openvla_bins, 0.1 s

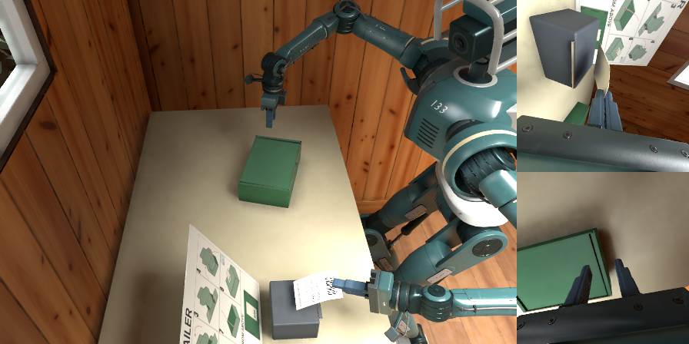R 42 -174 1462, -2 72 69, 24 -67 71, 36. L 184 260 1005, -92 -8 39, -22 -70 -68, 0. Base. Camera 1023, -2 -73 -69

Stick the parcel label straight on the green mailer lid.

128 128 128 128 128 128 84 126 119 138 128 129 129 0 128 128 128
